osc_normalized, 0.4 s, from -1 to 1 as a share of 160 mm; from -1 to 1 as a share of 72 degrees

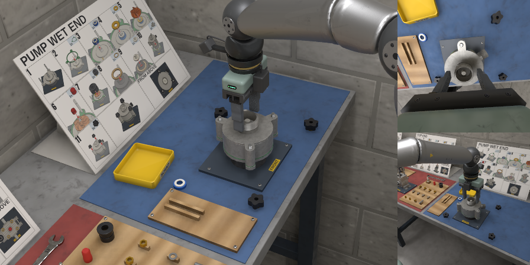R 506 -243 986, 0 0 -100, 0 -100 0, 62. Camera 71 607 1714, 43 -65 -62, -87 -49 -8

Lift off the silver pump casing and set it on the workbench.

[-0.005, 0.001, -0.091, 0.000, 0.000, 0.000, -0.13]
